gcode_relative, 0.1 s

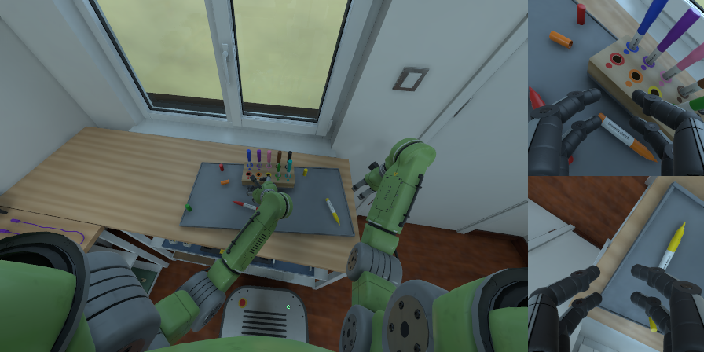R 517 -359 143, 21 0 -98, -49 86 -11, 35, tips 18 -25 147, 18 25 147, -18 26 147, -18 -26 147. L 537 55 88, 69 28 -66, 60 -74 31, 34, tips 18 25 147, 18 -25 147, -18 -25 147, -18 25 147. Base. Camera 107 4 737, 60 4 -80, 7 -100 0

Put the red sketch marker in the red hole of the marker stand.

T1 G91 G1 X0.0 Y0.0 Z0.0 A0.0 B0.0 C0.0 S35.4
T2 G91 G1 X-8.7 Y10.4 Z-0.9 A-4.1 B6.2 C4.2 S34.4
